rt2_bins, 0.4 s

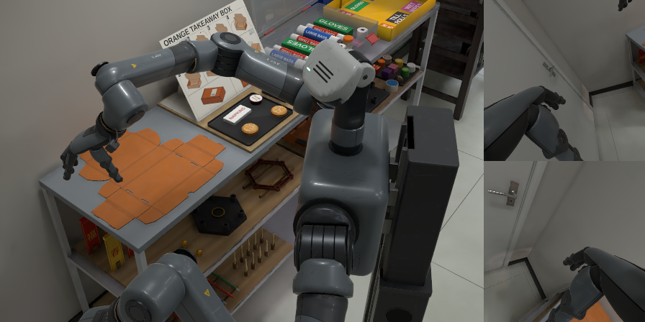R 604 41 1132, 0 0 -100, 100 0 0, 96, tips 17 -13 122, 29 106 123, 6 107 125, -18 107 121. L 409 449 1116, 0 0 -100, -100 0 0, 96, tips 17 13 122, 29 -106 123, 6 -107 125, -18 -107 121. Base. Camera 61 943 2002, 16 -75 -65, -98 -19 -2

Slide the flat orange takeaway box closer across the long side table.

0 128 128 128 128 128 128 0 128 128 128 128 128 128 128 128 128 128 128 128 128 128 128 128 128 128 0 128 128 128 128 128 128 128 128 128 128 128 128 128 128 80
